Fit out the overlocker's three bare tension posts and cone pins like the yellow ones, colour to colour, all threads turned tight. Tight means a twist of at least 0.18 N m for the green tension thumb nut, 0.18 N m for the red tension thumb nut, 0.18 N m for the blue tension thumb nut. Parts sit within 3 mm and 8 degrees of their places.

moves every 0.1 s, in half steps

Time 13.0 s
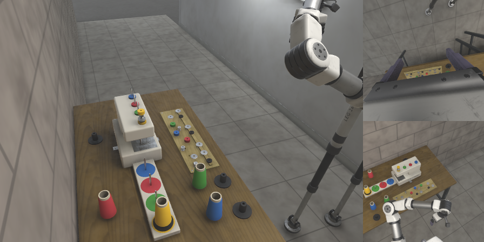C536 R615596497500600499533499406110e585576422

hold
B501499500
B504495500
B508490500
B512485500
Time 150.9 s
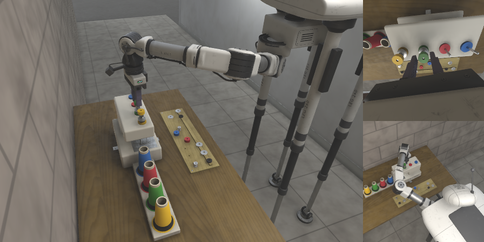C536 R457640467500600500445500584033e543587442

R500500502500390500500
R500500500502390500500e502498500
R500498500502388500500e499508496
R500500500500388500500
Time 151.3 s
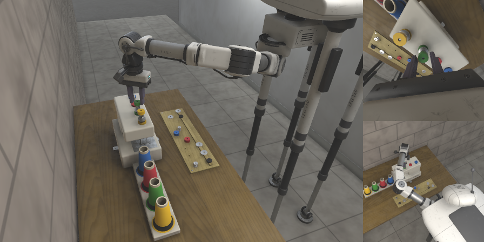C536 R457640467500600500401500517033e543586442

R500500500500390500500e500496502
R500500500500390500500e500506498
R500500500500392500491
R500500500500408500500
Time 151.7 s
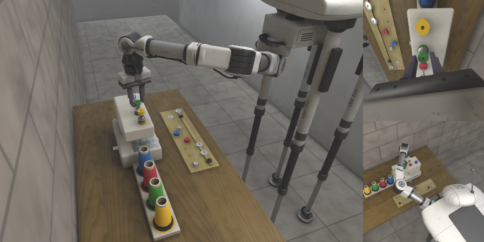C536 R457640467500600500420500440033e543585442

R500500500500430500500
R500500500500460500500
hold
R500500500500498500500
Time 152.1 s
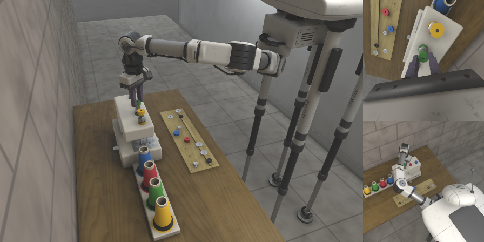C536 R457640467500600500445500417025e543583443

hold
hold
hold
R500500500500528500500
R500500500500558500500
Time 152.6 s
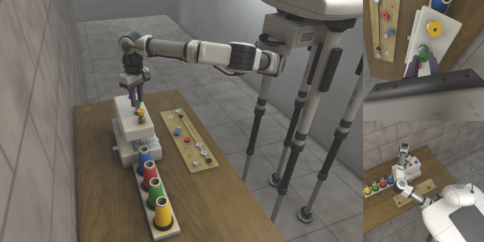C536 R457640467500600500434500425025e543583443

R500500500500584500500
R500500500500600500500
R500500500500608500500
R500500498500610500500
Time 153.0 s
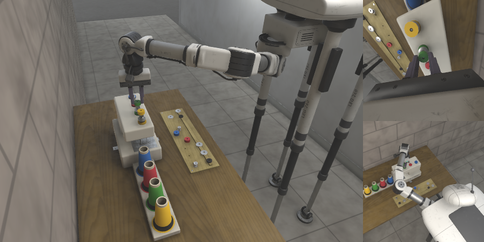C536 R457640467500600500401500490025e543587442

R498500498500612500500
R498500498500610500500
R498500498500610502500
R498500500498610502500e497524495
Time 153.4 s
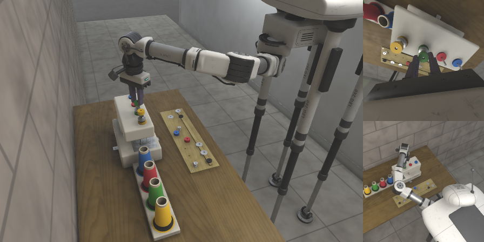C536 R457640467500600500425500566025e542591440

R498500500498612502500
R498500500500612500500
R498500500500610500500
R498500500500610500500
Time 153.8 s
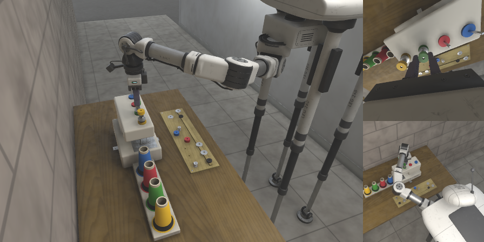C536 R457640467500600500497500600025e541595440

R498500500500610502500
R498500500500610502500
R498500500498612500500
R498500500498612500500
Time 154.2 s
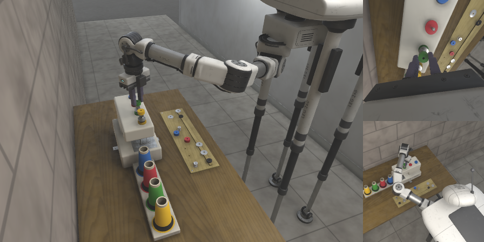C536 R457640467500600500572500570025e541598439

R498500500500610500500
R498500500500610500500
R498500500500610502500
R498500500500612502500e504492499
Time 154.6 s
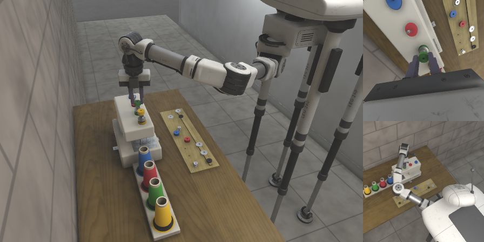C536 R457640467500600500600500495025e540600439

R498500500500612500500
R498500500498610500500
R498500500498610502500
R498500500500610502500
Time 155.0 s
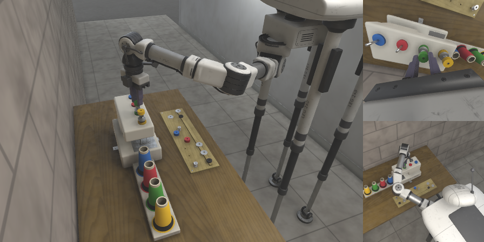C536 R457640467500600500564500423025e540600439

R498500500500610500500
R498500500500608500500
R498500500500594500500
R498500500498568502508
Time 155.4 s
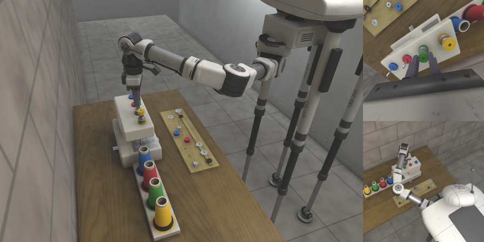C536 R457640467501600500497500400025e540601439

R498500500500512502500
R498500500500458500500
R498500500500420500500
R500500500500398500500
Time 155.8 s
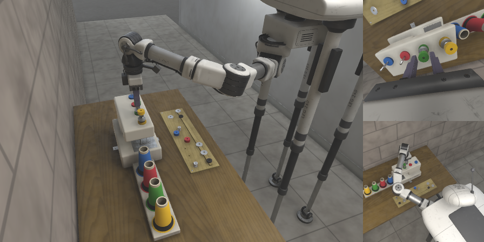C536 R456640467500600500531500405033e540601439

R500500500500390500500
R500500500500390500500
R500502500500390500500
R500500500502388500500
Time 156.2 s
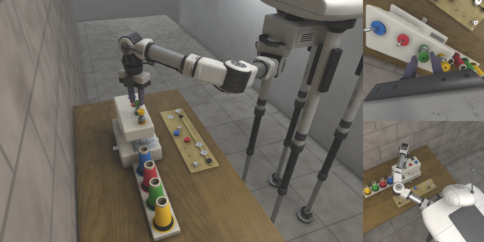C536 R457640467500600500591500458033e540598440

R500500500502388502500
R500500500500390502500
R500500500500390500500
R500500500502390500500
